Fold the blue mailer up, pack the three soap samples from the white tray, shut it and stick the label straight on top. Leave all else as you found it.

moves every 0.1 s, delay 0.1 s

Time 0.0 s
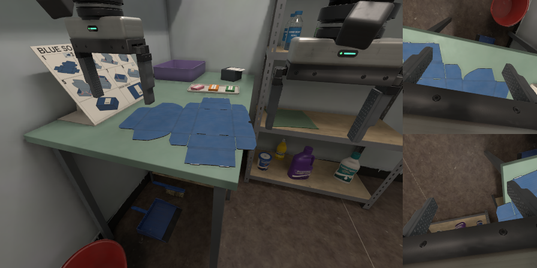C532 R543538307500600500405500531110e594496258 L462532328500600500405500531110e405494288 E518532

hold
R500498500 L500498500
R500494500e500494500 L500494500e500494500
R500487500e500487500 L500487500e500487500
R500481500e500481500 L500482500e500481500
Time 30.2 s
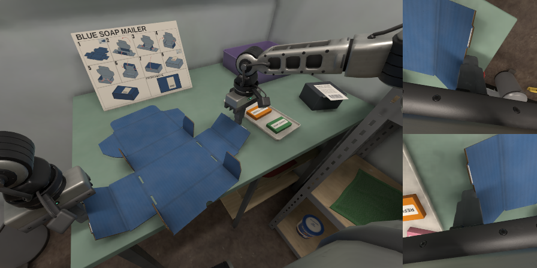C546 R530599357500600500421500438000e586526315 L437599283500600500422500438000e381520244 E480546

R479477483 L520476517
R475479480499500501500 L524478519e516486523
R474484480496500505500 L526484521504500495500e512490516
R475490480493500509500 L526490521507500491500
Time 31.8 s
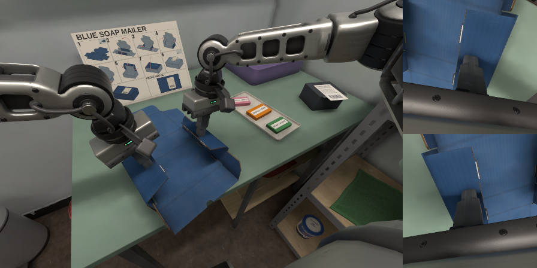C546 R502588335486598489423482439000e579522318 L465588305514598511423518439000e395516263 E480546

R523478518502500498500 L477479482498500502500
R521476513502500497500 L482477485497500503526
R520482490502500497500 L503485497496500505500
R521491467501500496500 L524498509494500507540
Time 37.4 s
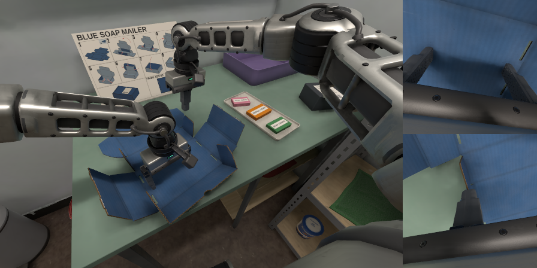C546 R484590367492600496422491438000e541528324 L477615315499600500422500437109e421531282 E480546

hold
hold
hold
hold
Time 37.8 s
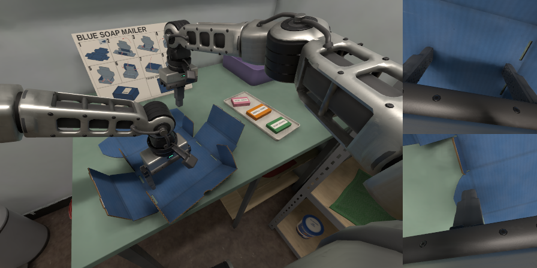C546 R481590370491600497422491438000e539529323 L477615315499600500422500437109e421531282 E480546

R500502502500499500500
R500503503
R500504503
hold
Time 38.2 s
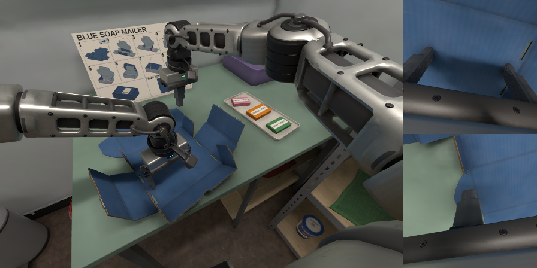C546 R481591370491600498423492437000e539529323 L477615315499600500422500437109e421531282 E480546

R500502502
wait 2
R500520502
R499537503
R499541503
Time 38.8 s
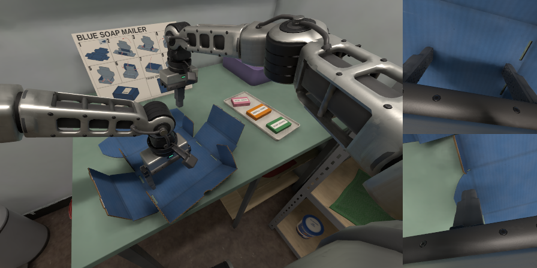C546 R481596371491600497423492437000e537533323 L477615315499600500422500437109e421531282 E480546

R500533502
R501526500
R502520499
R502510499
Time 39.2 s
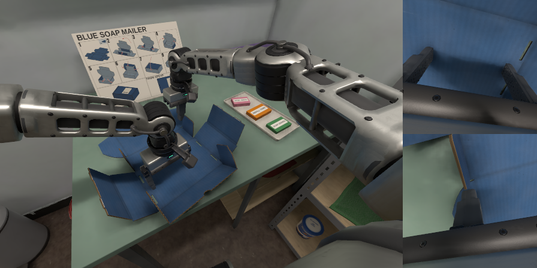C546 R481609370491600497423492437000e536539323 L477615315499600500422500437109e421531282 E480546

R504500498
R504490497503500501500
R505485495505500503500
R508484493506502503500
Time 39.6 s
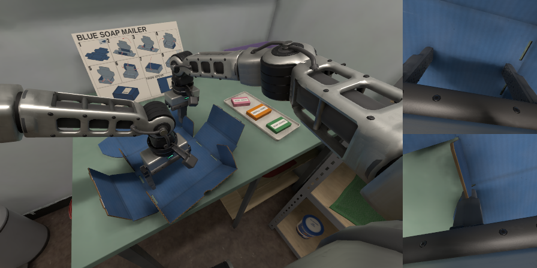C546 R482607369490599501423493437000e544536324 L478615315500600500422500437109e421531282 E480546

R510485491505505503500
R511487488504507503500e528481500
R512489486504507503500
R514493484504508503500
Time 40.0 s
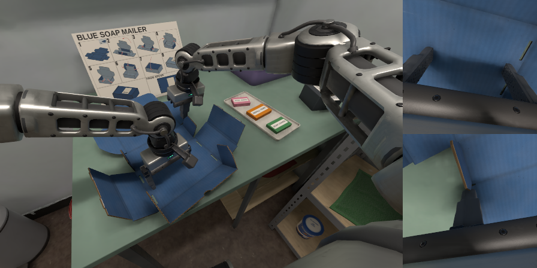C546 R486598365484598513418494443000e557528324 L478615315500600500422500437109e421530282 E480546

R514495484504509503500
R515497484504509503500
R515500484503510504500
R516502484502512505500
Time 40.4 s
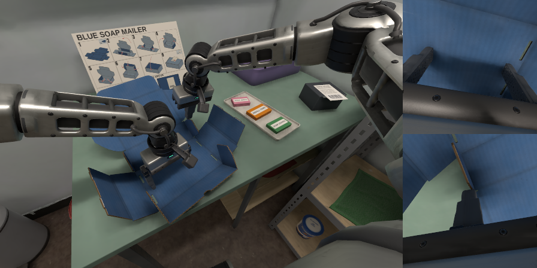C546 R491595358479595524411492454000e568524322 L478615315500600500422500437109e421531282 E480546

R516505484502513505500
R515507484503512505500
R515510485503510505500
R514512487503506504500
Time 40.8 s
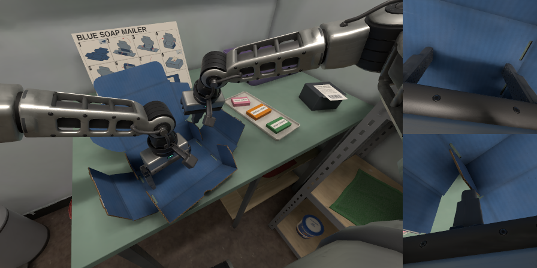C546 R496595352476591532406486468000e578524319 L477615315499600500422500437109e421531282 E480546

R512514488503503503500
R507516492502501501500
R504517497 L499511498497498502500
L500489495498491501500
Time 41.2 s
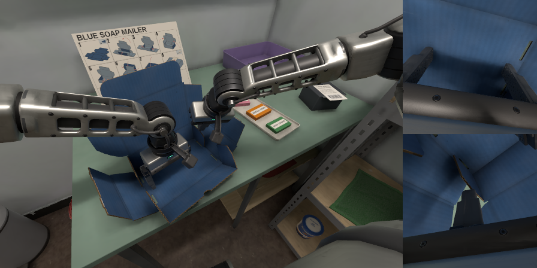C546 R500598348473588538406483471000e582526318 L477615315499600500422500437109e421531283 E480546

R501513503 L501464491499483501497
R500510502 L501447490500477500500e492462492
L501450486500473500500
L499466485500470500500
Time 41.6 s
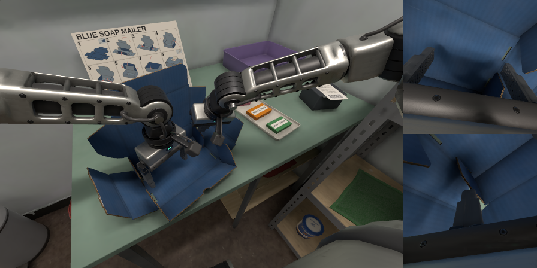C546 R500599347472588538406483471000e582526317 L478599310500600500442500419106e417517279 E480546

L498481483500469499500
L496492483500468499500
L496497482499468500500
L495500482499467500500
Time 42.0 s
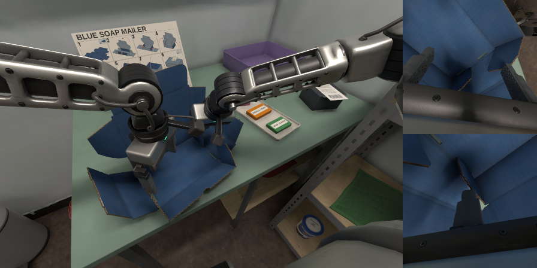C546 R500599347473588538406483471000e582526317 L477591303500600501485501401106e414511276 E480546

L495501482499467500500
L495502482499468500500e496489494
L496502482500468500500
L495502482500468500500
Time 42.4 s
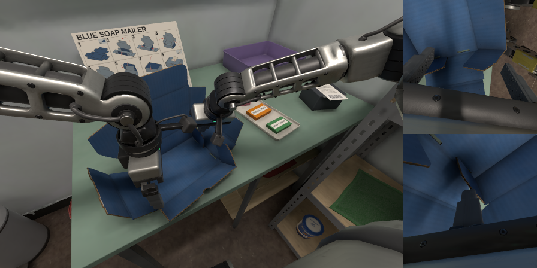C546 R500599347472588538406483471000e582526317 L474591293500600500539500408106e412507273 E480546

L495502483499470500500
L497501490499481500500
L500501498500493500500
L500501501
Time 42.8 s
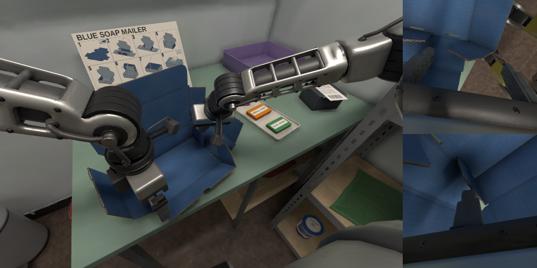C546 R500599347472588538406483471000e582526317 L473592288500600500564500423106e411505271 E480546

hold
L499502501
L499511503
L499521504
